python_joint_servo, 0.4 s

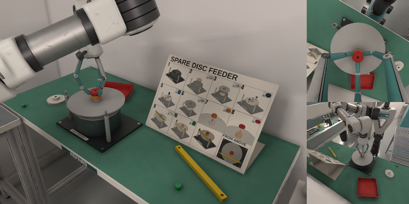R joints 116 32 -114 101 -72 77 156, 481 -60 157, 0 0 -100, 6 100 0, 33, tips 0 -23 198, 19 12 198, -19 11 198. Torso joints 368. Base. Camera -64 -774 627, 67 54 -51, 62 -78 0
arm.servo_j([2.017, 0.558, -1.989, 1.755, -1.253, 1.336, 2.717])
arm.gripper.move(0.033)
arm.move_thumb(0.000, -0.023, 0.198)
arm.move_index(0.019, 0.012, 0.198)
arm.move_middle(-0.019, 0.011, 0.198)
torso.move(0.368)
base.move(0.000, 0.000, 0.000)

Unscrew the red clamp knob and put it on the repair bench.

arm.servo_j([1.976, 0.567, -1.934, 1.751, -1.283, 1.373, 2.075])
arm.gripper.move(0.018)
arm.move_thumb(0.000, -0.008, 0.194)
arm.move_index(0.001, 0.000, 0.192)
arm.move_middle(-0.002, 0.001, 0.193)
